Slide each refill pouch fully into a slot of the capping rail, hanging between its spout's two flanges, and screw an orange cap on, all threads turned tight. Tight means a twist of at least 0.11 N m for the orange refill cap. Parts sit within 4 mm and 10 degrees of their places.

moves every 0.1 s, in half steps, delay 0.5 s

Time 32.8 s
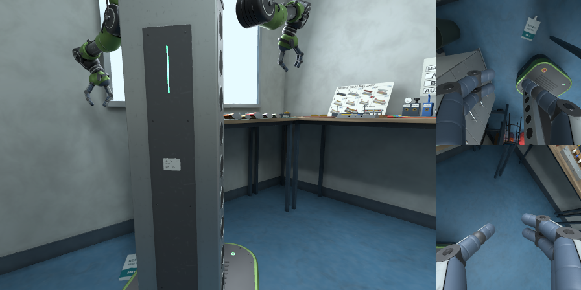C508 R592441519536582544592461496038t500472645i512527647m488527647e525412434 L356483525494598483594511531038t500528645i512473647m488473646e406410475

B476531439
B479528445
B481525451
B484521459
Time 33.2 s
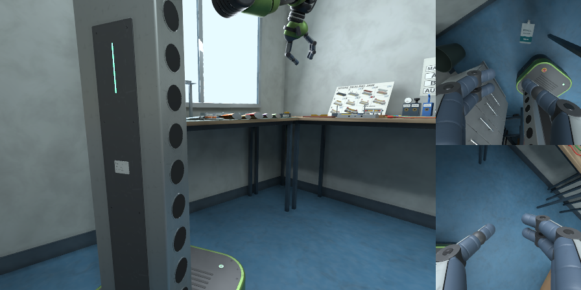C508 R589440482545582535589461475038t500472645i512527647m488527647e506412415 L360482541490598485599511509038t500528645i512473647m488473646e399410481

B487517467
B490512475
B493508482
B496504491
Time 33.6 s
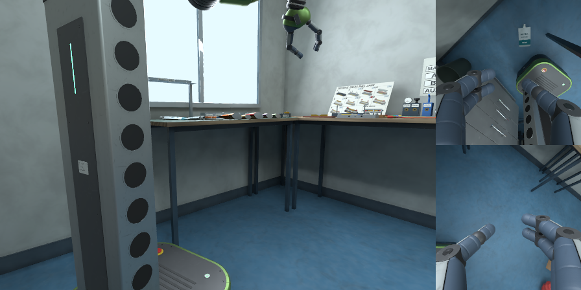C508 R582440455551582527583461461038t500472645i512527647m488527647e489412404 L366483552488598486599511492038t500528645i512473647m488473646e394410487

hold
hold
hold
hold
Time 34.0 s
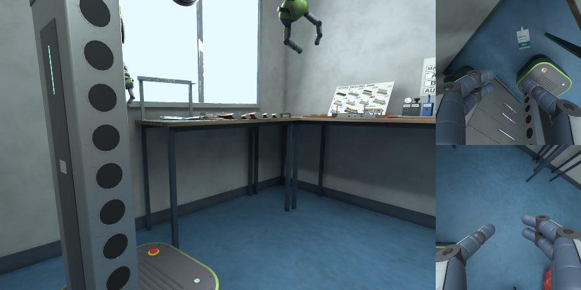C508 R576440442553582522580461453038t500472645i512527647m488527647e480412399 L370483558486598488598511483038t500528645i512473647m488473646e392410489

hold
hold
R498500498 L498500498
R500506498e500506500 L500506498e500506500
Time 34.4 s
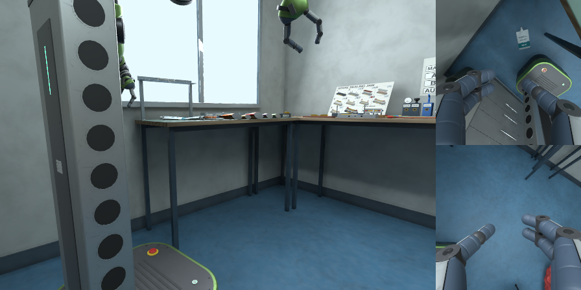C508 R576441441553582522579461453038t500472645i512527647m488527647e480412399 L370483558486598488598511482038t500528645i512473647m488473646e392410489

R500514498e500514500 L500512498e500514500
R500522498e500524500 L500522498e500524500
R500530498e500532500 L500528498e500532500
R500536498e500540500 L500536498e500540500
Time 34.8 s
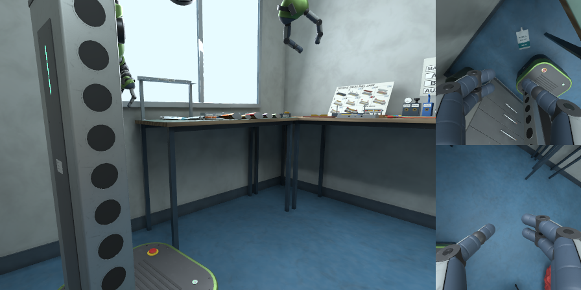C508 R575440441553582522579461453038t500472645i512527647m488527647e480412399 L370483558486598488598511482038t500528645i512473647m488473646e392410489

R498544498e500546500 L498544498e500546500
R498552496e500550500 L498552498e500550500
R498560498e498552500 L500560498e500552502
R500564498e498552500 L500562498e500552502
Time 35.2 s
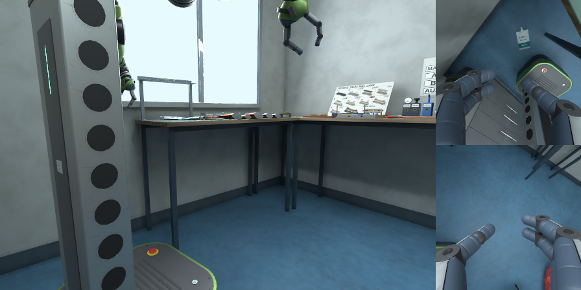C508 R575443441553582522579461453038t500472645i512527647m488527647e480415399 L370485558486598488598511482038t500528645i512473647m488473646e392413489

R500558498e498552500 L500558498e500552502
R500554498e500552500 L498554498e500552500
R500550496e500552500 L498550498e500552500
R498552498e500552500 L500550498e500552500
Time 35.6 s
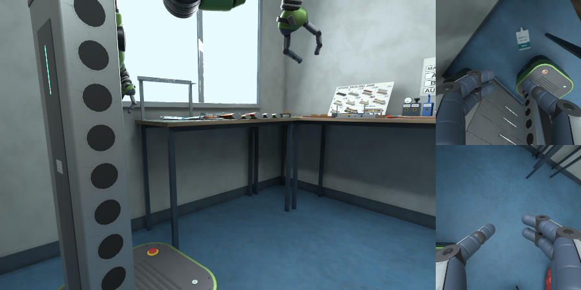C508 R575451441553582522579461453038t500472645i512527647m488527647e479423399 L370494558486598488598511482038t500528645i512473647m488473646e392421490

R498552498e500552500 L500550498e500552500
R498550498e500552500 L500548498e500552500
R500550498e502552500 L500550500e500552500
R500548498e502552500 L500548500e500552500
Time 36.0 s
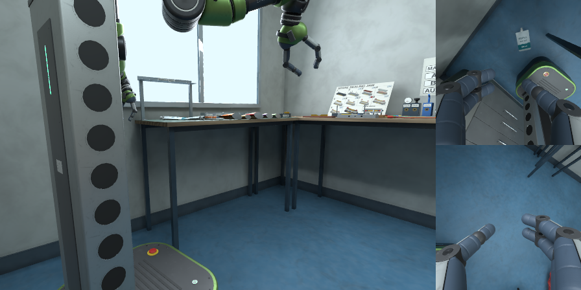C508 R575462441553582522579461453038t500472645i512527647m488527647e479432399 L370504558486598488598511482038t500528645i512473647m488473646e392430490

R500552498e502552500 L500552498e500552502
R500550498e500552500 L500550498e500552500
R500550498e500552500 L498550498e500552500
R500548498e500552500 L498548498e500552500
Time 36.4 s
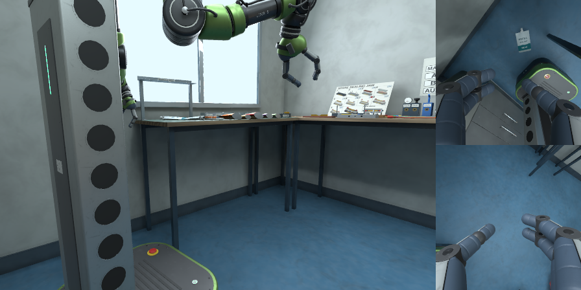C508 R575471441553582522579461453038t500472645i512527647m488527647e479441399 L370513558486598488598511482038t500528645i512473647m488473646e392439490

R500552498e500552500 L498552498e500552500
R500552498e500552500 L500552498e500552500
R498552498e500552500 L500552498e500552500
R498550498e500552500 L500548500e500552500
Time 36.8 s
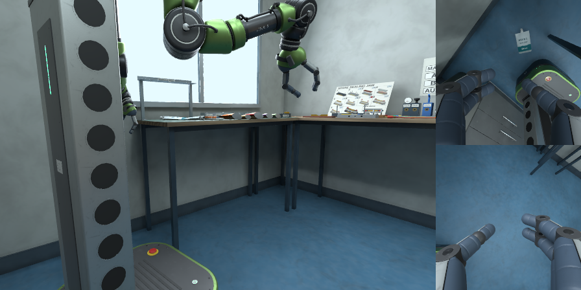C508 R575480441553582522579461453038t500472645i512527647m488527647e479450399 L370522558486598488598511482038t500528645i512473647m488473646e392448490

R498550498e500552500 L500548498e500552500
R500552498e500552500 L500552498e500552500
R500552498e500552500 L500552498e500552500
R500550498e500552500 L500550498e500552500
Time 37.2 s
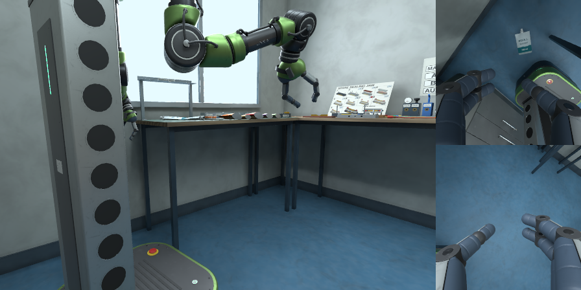C508 R576489441553582522579461453038t500472645i512527647m488527647e479459399 L370531558486598488598511482038t500528645i512473647m488473646e392457490

R500548498e502552500 L500548500e500552500
R500550498e500552500 L500550500e500552500
R500554498e500552500 L500554498e500552502
R500552498e500552500 L498550498e500552500
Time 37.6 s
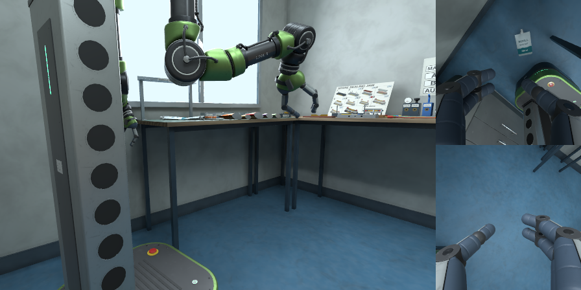C508 R575497441553582522579461453038t500472645i512527647m488527647e479468399 L370540558486598488598511482038t500528645i512473647m488473646e392466490

R498552498e500552500 L498550498e500552500
R498550498e500552500 L498550500e500552500
R498550498e500552500 L500550498e500552500
R500550498e500552500 L500550500e500552500
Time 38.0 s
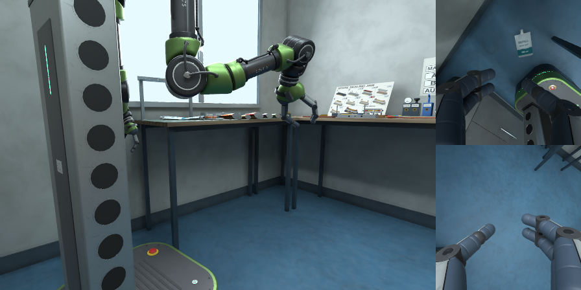C508 R575506440553582522579461453038t500472645i512527647m488527647e479477399 L370549558486598488598511482038t500528645i512473647m488473646e392475490

R500550498e500552500 L500550498e500552500
R500552498e500552500 L500552498e500552500
R500550500e500552500 L500550498e500552500
R500550500e500552500 L500550498e500552500
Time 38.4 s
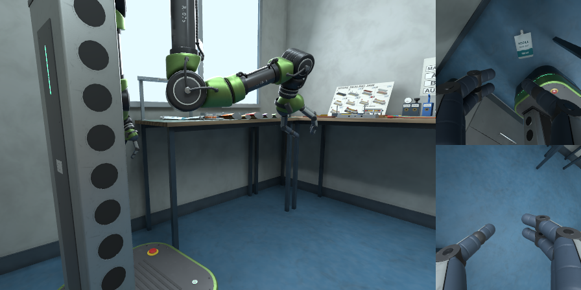C508 R575515440553582522579461453038t500472645i512527647m488527647e479486399 L370558558486598488598511482038t500528645i512473647m488473646e392484490

R500550500e500552500 L500550500e500552500
R500552498e500552500 L500550500e500552500
R500550498e500552500 L500548500e500552500
R500544498e502552500 L500544498e500552498
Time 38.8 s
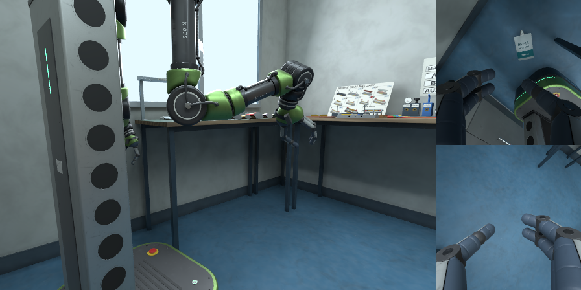C508 R575524440553582522579461453038t500472645i512527647m488527647e479495399 L370567558486598488598511482038t500528645i512473647m488473646e392493490

R498536498e504550500 L500536498e500552498
R498528498e502540500 L500528498e500540498
R500520498e502526500 L498518498e500526500
R500512498e500512500 L498510498e500512500
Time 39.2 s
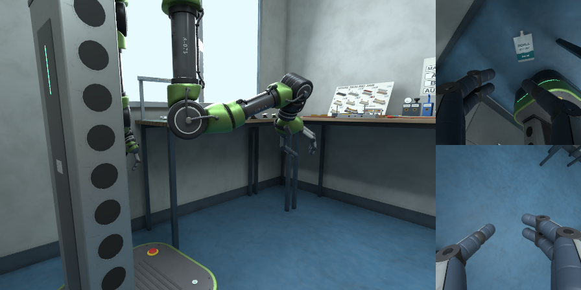C508 R575533441553582522579461453038t500472645i512527647m488527647e479504399 L370575558486598488598511482038t500528645i512473647m488473646e392502490

hold
hold
hold
L500502500
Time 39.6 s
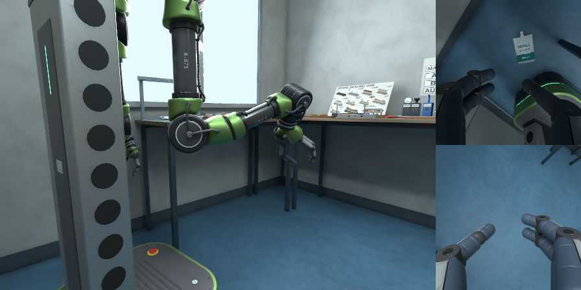C508 R575539440553582522579461453038t500472645i512527647m488527647e480511399 L370582558486598488598511482038t500528645i512473647m488473646e392509489

R500504500 L500504500
R500510500e500510500 L500510500e500510500
R500518500e500520500 L500518498e500520500
R500526498e500530500 L500526498e500530500
R500532498e500536500 L500532498e500536500
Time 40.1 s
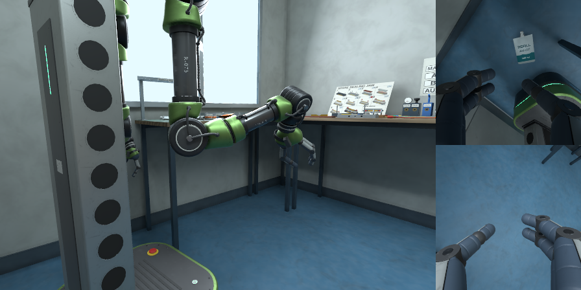C508 R575540440553582522579461453038t500472645i512527647m488527647e480512399 L370582558486598488598511482038t500528645i512473647m488473646e392510489

R500540498e500544500 L500540500e500544500
R498550498e500550500 L500548500e500550500
R498558498e498554500 L500556500e500554502
R500564498e498554500 L500562498e500554502
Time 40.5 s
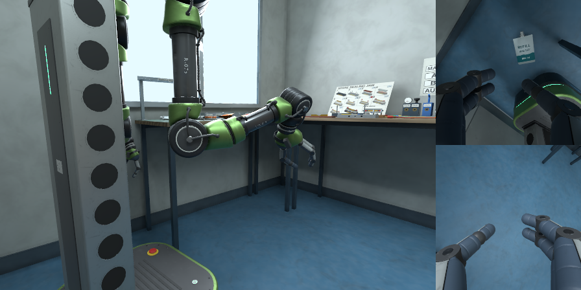C508 R575543440553582522579461453038t500472645i512527647m488527647e480514399 L370585558486598488598511482038t500528645i512473647m488473646e392512489

R500564498e498554500 L500564498e500552502
R500558500e498552500 L500558498e500552502
R500552500e500552500 L500552500e500552500
R500552500e500552500 L500552500e500552500
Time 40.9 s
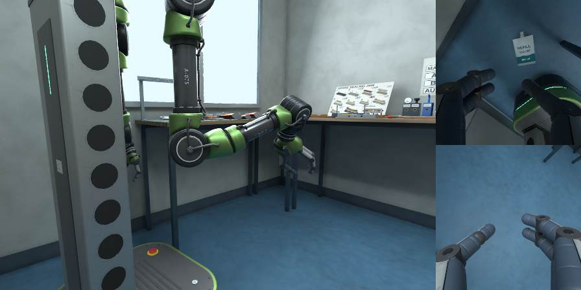C508 R575550440553582522579461453038t500472645i512527647m488527647e480522399 L370592558486598488598511482038t500528645i512473647m488473646e392520489

R500552498e500552500 L500552500e500552500
R498550498e500552500 L500550500e500552500
R498550498e500552500 L498550500e500552500
R500550498e500552500 L498548500e500552500
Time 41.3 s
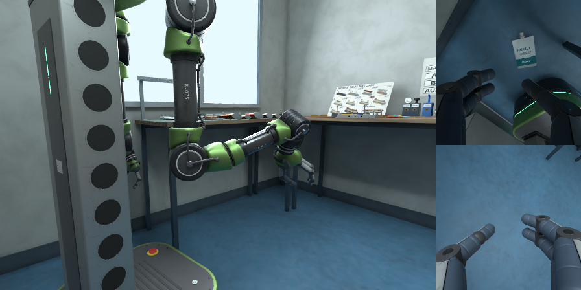C508 R575561440553582522579461453038t500472645i512527647m488527647e479531399 L370603558486598488598511482038t500528645i512473647m488473646e392529490

R500552498e500552500 L498552498e500552500
R500552498e500552500 L500550498e500552500
R500550500e500552500 L500550498e500552500
R500552500e500552500 L500552500e500552500
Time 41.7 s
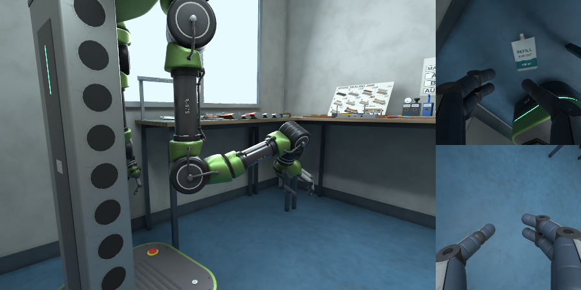C508 R575570440553582522579461453038t500472645i512527647m488527647e479540399 L370612558486598488598511482038t500528645i512473647m488473646e392538490

R500552500e500552500 L500552500e500552500
R500552498e500552500 L500552500e500552500
R500550498e500552500 L500548500e500552500
R500548498e500552500 L500548500e500552500
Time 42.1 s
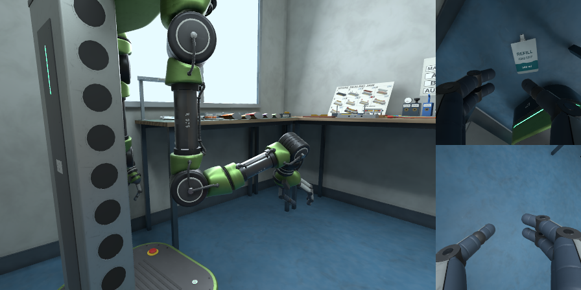C508 R575579440553582522579461453038t500472645i512527647m488527647e479549399 L370621558486598488598511482038t500528645i512473647m488473646e392547490

R500552500e500552500 L500552498e500552500
R500552500e500552500 L500552498e500552500
R498552500e500552500 L500552498e500552500
R498550498e500552500 L500548500e500552500
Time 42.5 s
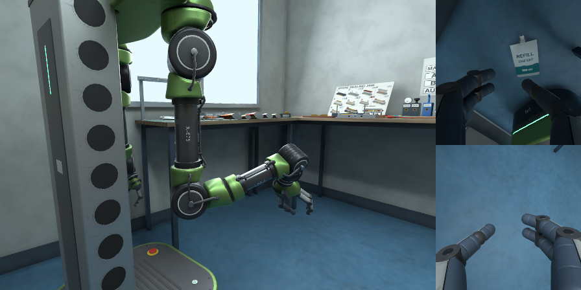C508 R575588440553582522579461453038t500472645i512527647m488527647e479558399 L370630558486598488598511482038t500528645i512473647m488473646e392556490

R498552498e500552500 L500550500e500552500
R500550498e500552500 L500550500e500552500
R500552500e500552500 L500552500e500552500
R500550500e502552500 L500550500e500552500
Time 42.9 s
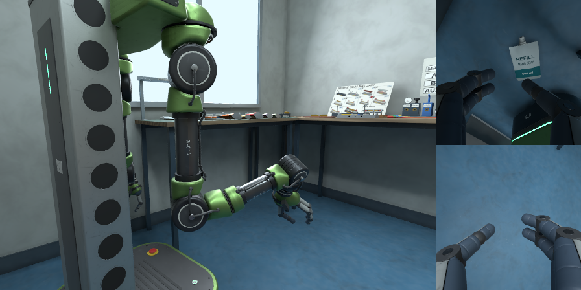C508 R576597440553582522579461453038t500472645i512527647m488527647e479567399 L370639558486598488598511482038t500528645i512473647m488473646e392565490

R500552500e500552500 L500550500e500552500
R500552498e500552500 L500550500e500552500
R500552498e500552500 L500552498e500552500
R500550498e500552500 L500550498e500552500
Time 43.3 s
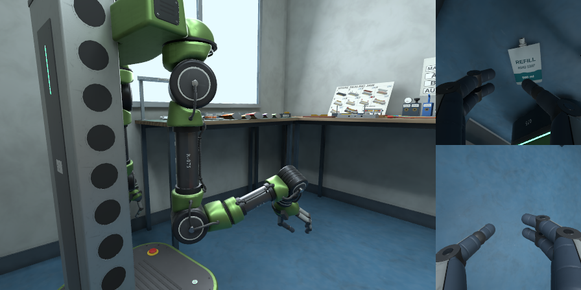C508 R575606440553582522579461453038t500472645i512527647m488527647e479576399 L370648558486598488598511482038t500528645i512473647m488473646e392574490

R500550500e500552500 L500552500e500552500
R500552500e500552500 L500552500e500552500
R500552500e500552500 L500552500e500552500
R500550500e500552500 L500548500e500552500
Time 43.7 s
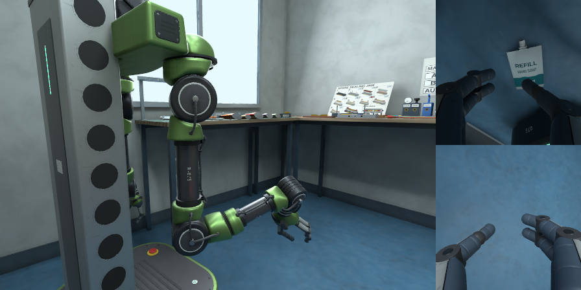C508 R575615440553582522579461453038t500472645i512527647m488527647e479585399 L370657558486598488598511482038t500528645i512473647m488473646e392583490

R500550500e500552500 L500548500e500552500
R500550500e500552500 L500548500e500552500
R500550498e500552500 L500550500e500552500
R500546498e502552500 L498546500e500552498
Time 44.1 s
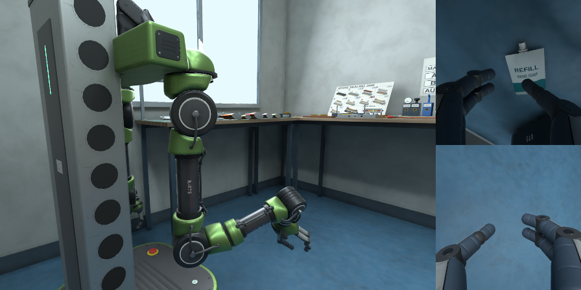C508 R575624440553582522579461453038t500472645i512527647m488527647e479594399 L370666558486598488598511482038t500528645i512473647m488473646e392592490

R500538498e504552500 L500540498e500552498
R500530500e504544500 L500530498e500544498
R500522500e502530500 L500522498e500532498
R500514500e500516500 L500514500e500516500
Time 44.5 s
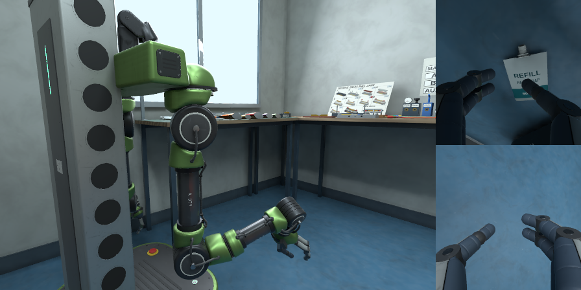C508 R575632440553582522579461453038t500472645i512527647m488527647e479603399 L370674558486598488598511482038t500528645i512473647m488473646e392601490

hold
hold
hold
L504516504498500500500
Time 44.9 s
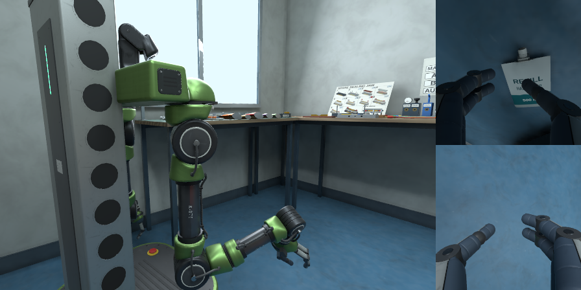C508 R575639440553582522579461453038t500472645i512527647m488527647e480611399 L370681558486598488598511482038t500528645i512473647m488473646e392609489

L509532511494502498500
L517554517490502497500
L523566521488504495500
L525570521486502495500
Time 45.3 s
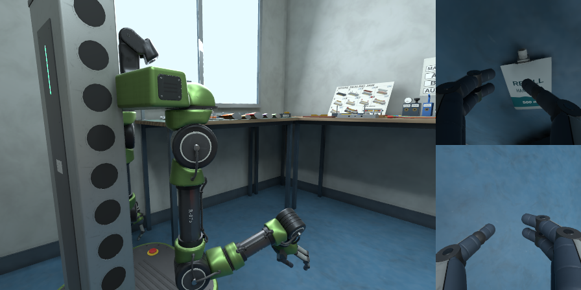C508 R575640440553582522579461453038t500472645i512527647m488527647e480612399 L370683558486598488598511482038t500528645i512473647m488473646e392610489

L521566519488502495500
L513558513
L506552504
L502540500
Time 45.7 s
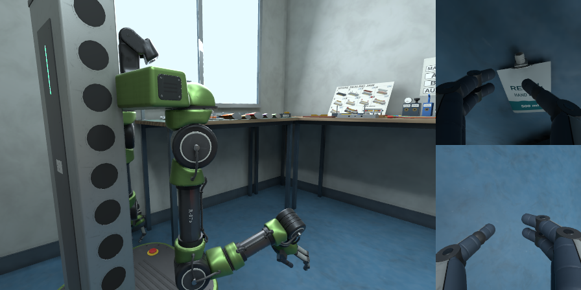C508 R575640440553582522579461453038t500472645i512527647m488527647e480612399 L373690560487598483598509480038t500528645i512473647m488473646e390608496

L500530500
L500516500
hold
hold
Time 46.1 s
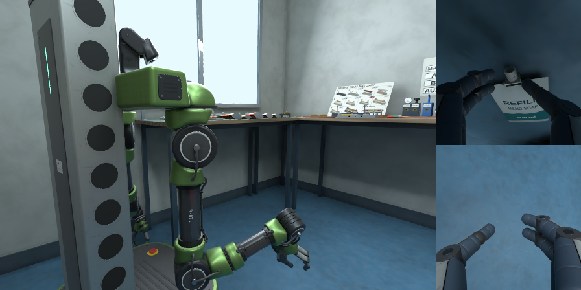C508 R575640440553582522579461453038t500472645i512527647m488527647e480612399 L376701563489597477598506479038t500528645i512473647m488473646e387604507

hold
L500508500498498498500t500492500i500509500m500508500
L500514500498496494500t500488500i500512500m500512500
L500512500t500488500i500512500m500512500
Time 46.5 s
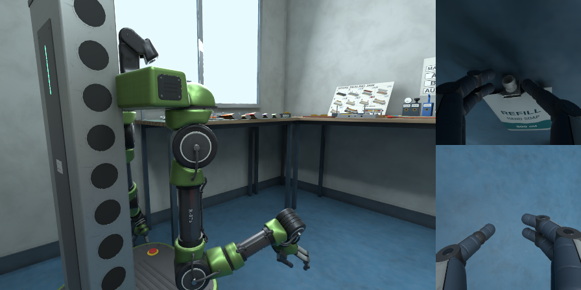C508 R575640440553582522579461453038t500472645i512527647m488527647e480612399 L376705563489597478598506479038t500528645i512473647m488473646e387602510

Lt500492500i500504500
Lt500496499i500504499m500503499
Lt500494497i500506498m500505498
Lt500495498
L500500500t500498499i500503499m500504499
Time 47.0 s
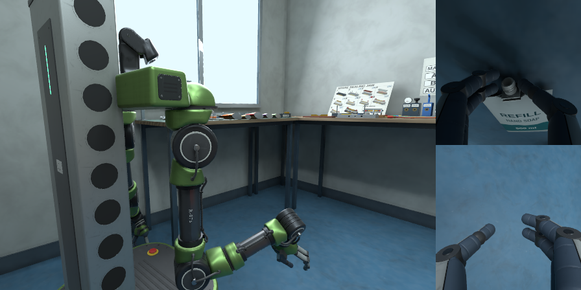C508 R575640440553582522579461453038t500472645i512527647m488527647e480612399 L376707563492597477598504481019t500518645i512483647m488482647e385601514

Lt500499500
hold
L500498500
hold
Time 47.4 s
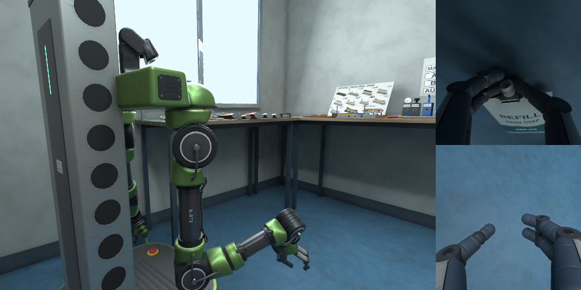C508 R575640440553582522579461453038t500472645i512527647m488527647e480612399 L376707563492597477598503481012t500514644i512488645m488483646e385601514

hold
Lt500496499i500501500m500505499
Lt500493497i500503499m500507497
L500494498502500500500t500492497i500504499m500509497
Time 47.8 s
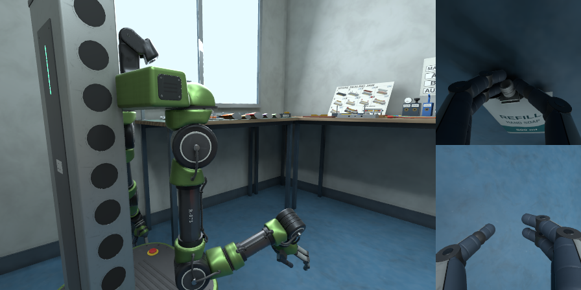C508 R575640440553582522579461453038t500472645i512527647m488527647e480612399 L376707563492597477598503481012t500515645i512489645m488484647e385600514

L498490498i500504499
L498486496504500500500m500510497
L496484496504500500500
L496480496508500502500
L494474494510500503500m500511496
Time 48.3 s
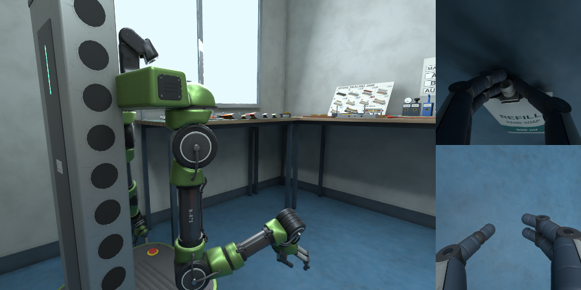C508 R575640440553582522579461453038t500472645i512527647m488527647e480612399 L376707563492597477598504481010t500514644i512490645m488484647e385601513

L492466494516500503500
L491458489520500503500
L493460490520500503500
L494466492516500503500t500493498i500501500m500512496
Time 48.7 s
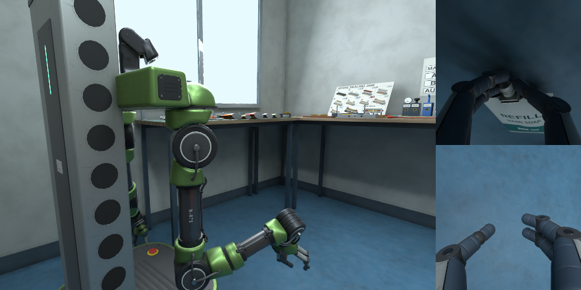C508 R575640440553582522579461453038t500472645i512527647m488527647e480612399 L375705562492597479598504481008t500513644i512493644m488483647e386603508

L496478496510500503500t500491497i500503499m500514495
Lt500494498i500501500m500511496
Li500499500
hold
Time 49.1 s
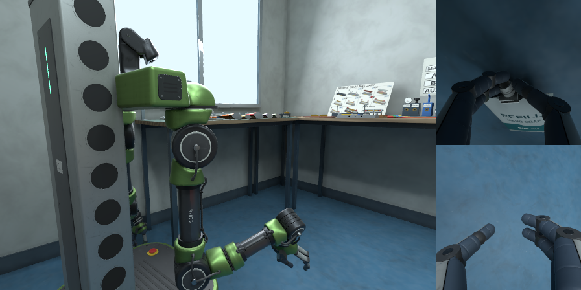C508 R575640440553582522579461453038t500472645i512527647m488527647e480612399 L374699561490599488598508481008t500513644i512493644m488483647e390608496

Lt500495498i500499500
hold
hold
hold
